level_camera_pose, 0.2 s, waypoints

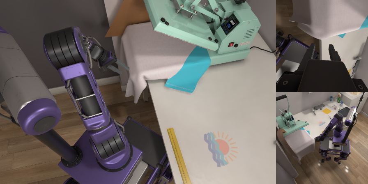R -120 837 657, 56 82 9, 82 -57 6, 38. Camera 1033, -5 85 53, 100 6 0
R470709414556582509582443506038

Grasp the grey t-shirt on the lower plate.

R464716424566574511574433506038
